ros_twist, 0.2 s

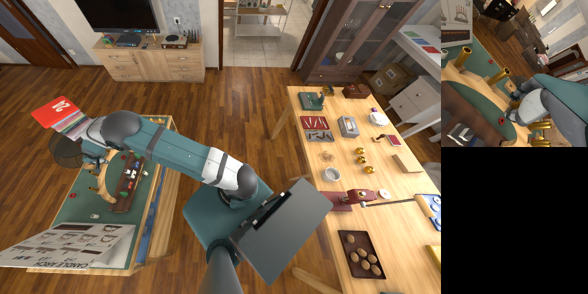R 631 411 990, 13 -12 -98, 66 75 0, 11, tips 15 33 124, 24 59 126, 6 59 125. Base. Camera -8 131 1711, 38 -31 -87, -63 -77 0

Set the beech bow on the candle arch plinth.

twist: {linear: {x: 0.000, y: 0.000, z: -0.008}, angular: {x: 0.00, y: 0.00, z: 0.00}}
gripper: {position: 0.000}
thumb: {thumb_x: 0.000, thumb_y: 0.000, thumb_z: 0.000}
index: {index_x: 0.000, index_y: 0.000, index_z: 0.000}
middle: {middle_x: 0.000, middle_y: 0.000, middle_z: 0.000}
cmd_vel: {linear: {x: 0.000, y: 0.000}, angular: {z: 0.00}}
